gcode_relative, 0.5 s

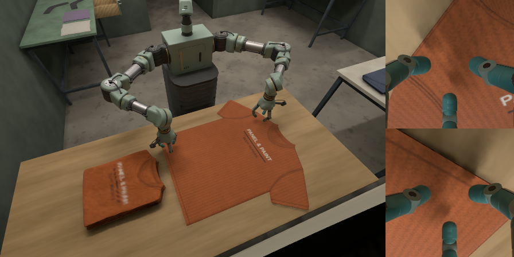R 515 -298 42, 0 1 -100, -100 0 0, 47, tips 0 -31 146, 27 15 147, -27 15 147. L 514 284 43, 0 0 -100, 100 0 0, 47, tips 0 32 147, 27 -16 147, -27 -16 147. Base. Camera 1070 -347 893, -58 20 -79, 35 94 -2

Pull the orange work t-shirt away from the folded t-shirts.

T1 G91 G1 X0.4 Y0.3 Z-12.2 A-0.5 B0.0 C-0.4 S47.2
T2 G91 G1 X0.1 Y0.3 Z-12.5 A-0.3 B-0.3 C0.0 S47.3
